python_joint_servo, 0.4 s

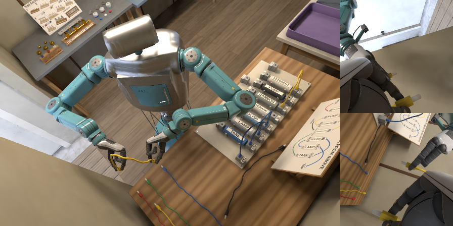R joints 81 48 -72 117 61 -38 -45, 545 -77 333, 85 14 -50, -17 99 0, 4, tips 16 33 124, 17 58 125, 6 45 62. L joints 71 49 -61 126 56 -46 -43, 508 76 332, 85 -15 -50, 18 98 0, 3, tips 16 -34 124, 17 -59 125, 6 -45 63. Torso joints 358. Base. Camera 703 328 1147, -45 -21 -87, -8 98 -20
right.servo_j([1.418, 0.839, -1.252, 2.039, 1.060, -0.666, -0.781])
right.gripper.move(0.004)
right.move_thumb(0.016, 0.033, 0.124)
right.move_index(0.017, 0.058, 0.125)
right.move_middle(0.006, 0.045, 0.062)
left.servo_j([1.244, 0.853, -1.064, 2.192, 0.985, -0.796, -0.750])
left.gripper.move(0.003)
left.move_thumb(0.016, -0.034, 0.124)
left.move_index(0.017, -0.059, 0.125)
left.move_middle(0.006, -0.045, 0.063)
torso.move(0.358)
base.move(0.000, 0.000, 0.000)

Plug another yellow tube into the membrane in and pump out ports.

right.servo_j([1.417, 0.839, -1.251, 2.041, 1.058, -0.666, -0.777])
right.gripper.move(0.000)
right.move_thumb(0.018, 0.048, 0.119)
right.move_index(0.019, 0.043, 0.119)
left.servo_j([1.244, 0.857, -1.063, 2.194, 0.986, -0.794, -0.751])
left.gripper.move(0.000)
left.move_thumb(0.018, -0.051, 0.118)
left.move_index(0.019, -0.043, 0.119)
base.move(-0.014, 0.030, 0.074)
